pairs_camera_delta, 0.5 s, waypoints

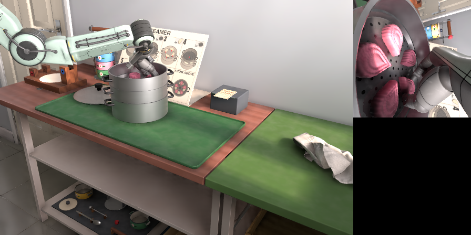R -98 -165 1316, 45 58 68, -63 -34 70, 19, tips 20 29 148, 20 82 149, 8 54 76, -14 51 67. Camera 558, 1 -90 -43

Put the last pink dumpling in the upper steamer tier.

position x=+0 y=+0 z=+0 grip=+6 thumb thumb_x=+0 thumb_y=-5 thumb_z=+0 index index_x=+0 index_y=+5 index_z=+0 middle middle_x=-1 middle_y=-1 middle_z=+1 ring ring_x=+0 ring_y=+0 ring_z=+0
